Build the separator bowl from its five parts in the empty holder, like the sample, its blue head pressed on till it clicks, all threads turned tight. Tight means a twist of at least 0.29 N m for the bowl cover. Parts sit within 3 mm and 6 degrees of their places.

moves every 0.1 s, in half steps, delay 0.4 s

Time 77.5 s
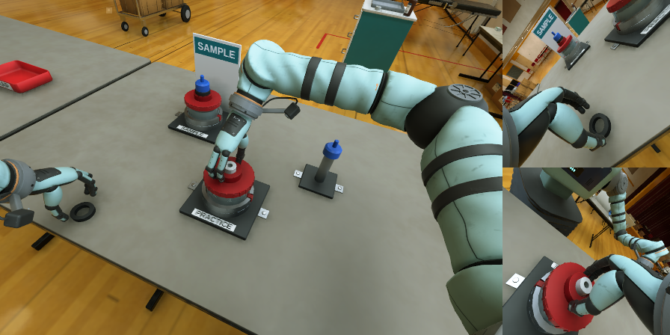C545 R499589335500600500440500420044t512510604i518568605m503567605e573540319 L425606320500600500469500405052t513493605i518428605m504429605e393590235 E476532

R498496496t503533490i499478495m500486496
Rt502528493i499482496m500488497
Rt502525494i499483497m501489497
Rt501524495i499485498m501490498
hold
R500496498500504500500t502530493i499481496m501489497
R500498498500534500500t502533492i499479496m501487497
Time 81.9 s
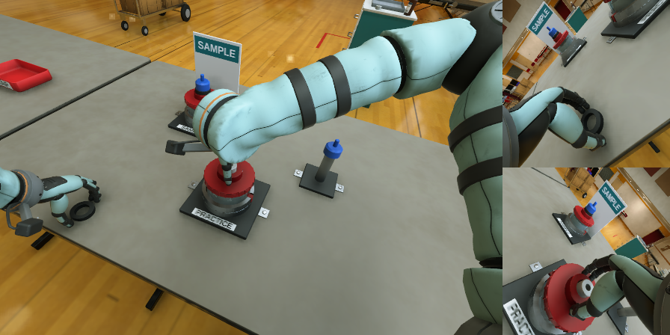C545 R499588335500600500512500599054t508506604i521572605m502572606e566517315 L425612320500600500469500405052t513493605i518428605m504429605e395593233 E476532

Rt501501501 Lt504458482i499529490m500517495
L500494498t504461483
Rt500501500 L502476498t505460482i499530490m500518495
R502494498 L510454499500502500500t504461483i500527491m501517495
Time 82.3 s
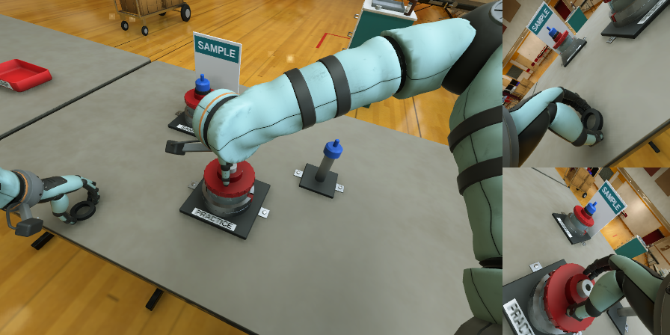C545 R499588335500600500512500599057t512504604i518574605m503574606e566517315 L425612320500600500469500405040t513486604i518434605m504433605e395593233 E476532

R502478496 L534436504500510502500t503465486i500524493m501515496
R504460498 L560430507498518502500t502470489i500519495m501512497
R518442503500496500500 L583438507498522504500t501477493i501514497m501509498
R537432508500490500500t500503500i500498500m500497499 L597452511496526504500t500484497i501509499m501507499e544472566
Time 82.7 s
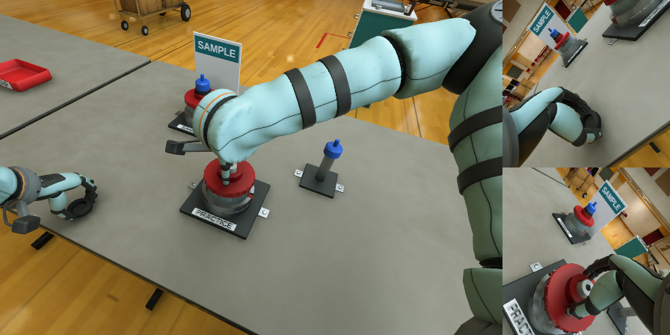C545 R499588335500600500512500599056t513505605i518573605m504574606e566517315 L425609320500600500469500405034t513483604i517438605m502435605e395592233 E476532

R565450514500482500500t500505500m500498499 L603458510496528504500t500489498i500506499m501505499e554474565
R587474521500474500500t501520498i500488499m500494499 L603458510496528504500t500490498e558470563
R598484525500472500500t500501500i500499500m500499500 L603458512496528502500t500488498
R600486524500472500500t500497500i500501500m500499500 L603460512496528502500t501482496i499510498m500507498
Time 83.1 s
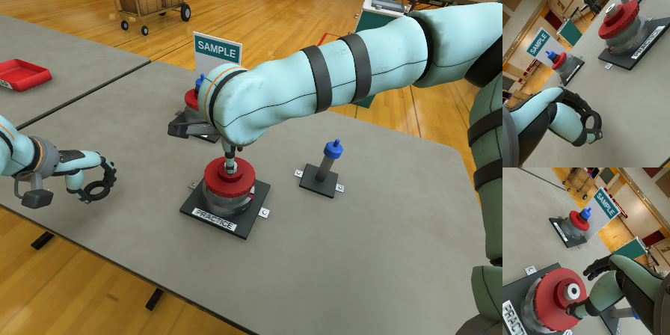C545 R501579335500600500510500600055t512505604i518573605m504574606e570513313 L439596323497600499456498410035t513484604i518437605m503435605e396583243 E476532

R595486523500472500500i500504500 L601460510498528502500t502473492i499516496m500511497
R593486523502472498500i500501500 L599458509498528502500t503467489i499520495m500513497
R593486523502472498500 L597458509496528502500t503467488
R595484523500472500500 L599460509496528502500t503467488i500520494m501514496
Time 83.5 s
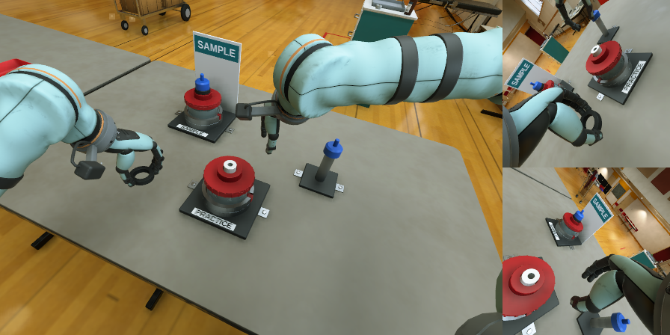C545 R519573341499600500491500600041t513515604i518567605m504570605e592517305 L461587327494600496438493422036t512485604i518437605m503435605e407576258 E476532

R593486521500472500500 L599466510496528502500t503469490i500519495m501513497
R587488519500474498500 L591478509496526502500t502473492i499517496m501512497
R563502514500480498500 L560504505498518500500t502477494i499514497m501510498
R533514508502488498500 L528526500500508500500t501481496i499511498m501509498
